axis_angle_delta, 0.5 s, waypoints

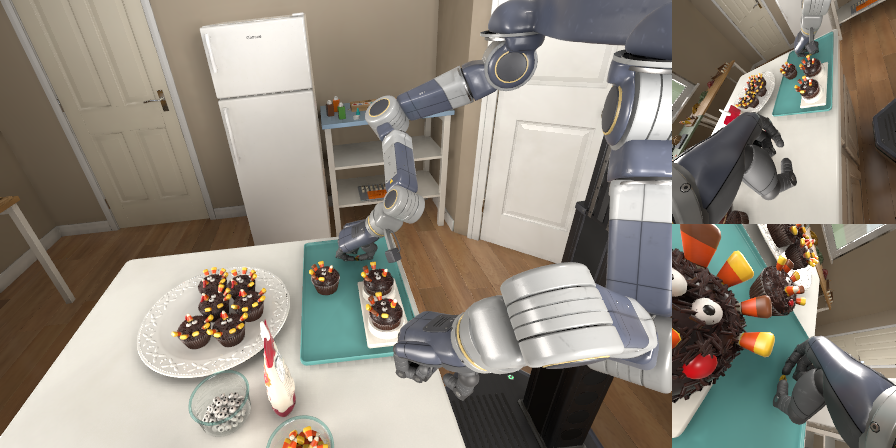R 459 -110 4, -5 -42 -91, 99 -11 0, 2, tips 17 33 106, 19 57 107, 7 44 72, -10 40 64, -21 40 58. L 391 353 147, 1 0 -100, -58 81 0, 9, tips 18 -30 106, 18 -65 108, 7 -43 74, -10 -40 66, -22 -39 59. Base. Camera 495 651 575, 1 -86 -52, -99 5 -10

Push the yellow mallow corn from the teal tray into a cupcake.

right position: 0.0 0.0 1.0; gripper: 0.0; thumb: 0.0 0.3 -0.1; index: 0.0 -0.3 -0.1; middle: 0.0 0.0 -0.3; ring: 0.0 0.1 -0.2; little: 0.1 0.0 -0.2
left position: 0.0 0.0 0.0; gripper: 0.9; thumb: 0.0 0.0 0.0; index: 0.0 0.0 0.0; middle: 0.0 0.0 0.0; ring: 0.0 0.0 0.0; little: 0.1 0.0 0.0
base: 0.0 0.0 0.0
